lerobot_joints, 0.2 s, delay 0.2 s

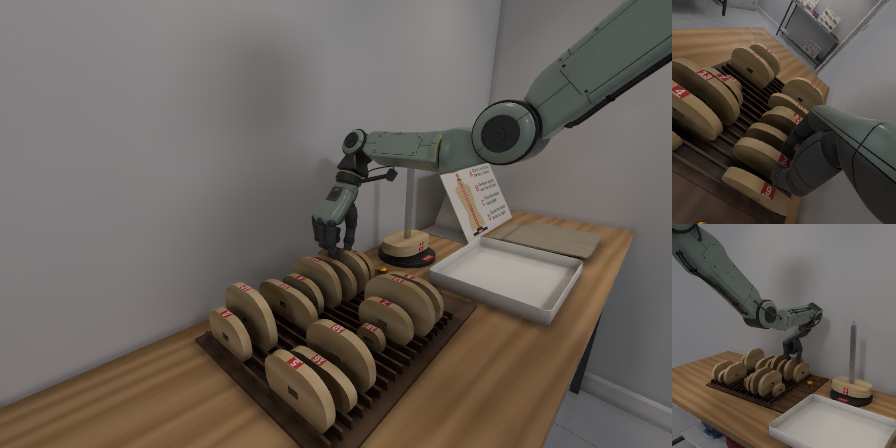R joints 11 40 50 31 -92 -94, 695 -17 112, -1 -11 -99, 11 99 -11, 11, tips 19 35 148, 21 78 151, 8 52 90, -13 48 80. Torso joints 741. Camera 285 552 416, 57 -76 -31, -81 -59 -2
{"j1.pos": 10.6, "j2.pos": 40.3, "j3.pos": 49.8, "j4.pos": 30.8, "j5.pos": -92.0, "j6.pos": -93.5, "grip.pos": 9, "thumb_x.pos": 19.3, "thumb_y.pos": 35.0, "thumb_z.pos": 148.3, "index_x.pos": 21.0, "index_y.pos": 77.5, "index_z.pos": 150.6, "middle_x.pos": 7.6, "middle_y.pos": 52.1, "middle_z.pos": 89.5, "ring_x.pos": -13.4, "ring_y.pos": 48.2, "ring_z.pos": 79.9, "t1.pos": 741.0}

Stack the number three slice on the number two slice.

{"j1.pos": 10.6, "j2.pos": 40.3, "j3.pos": 49.8, "j4.pos": 30.8, "j5.pos": -92.0, "j6.pos": -93.5, "grip.pos": 0, "thumb_x.pos": 19.4, "thumb_y.pos": 42.5, "thumb_z.pos": 148.9, "index_x.pos": 21.5, "index_y.pos": 69.7, "index_z.pos": 150.5, "middle_x.pos": 7.6, "middle_y.pos": 52.2, "middle_z.pos": 89.9, "ring_x.pos": -13.4, "ring_y.pos": 48.2, "ring_z.pos": 80.2, "t1.pos": 741.0}
